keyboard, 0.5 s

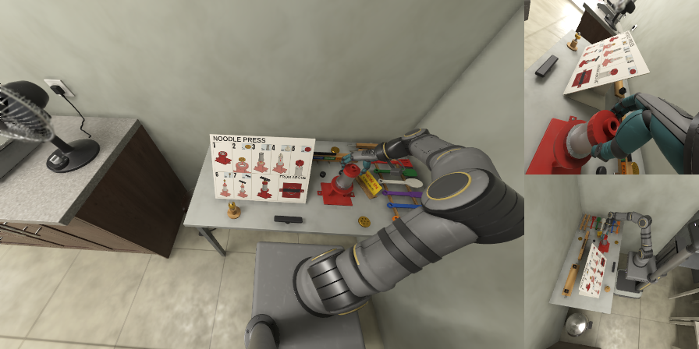R 352 543 416, 0 100 0, -85 0 52, 52, tips 12 6 104, 18 71 105, 4 71 105. Base. Head 3 54. Camera 737, 0 81 59, 100 0 0

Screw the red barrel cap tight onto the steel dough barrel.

> w1 e49 x15
